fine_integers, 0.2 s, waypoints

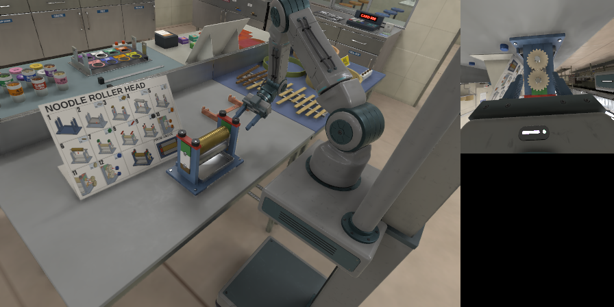R 456 -71 125, 5 86 -51, -100 4 -3, 61. Base. Camera -50 713 717, 44 -64 -63, -76 -64 12
45574,-7063,12450,-15666,15998,8531,6059,0,0,0

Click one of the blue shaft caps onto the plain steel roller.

45880,-10035,12241,-14859,19048,9764,5748,-7,2,0
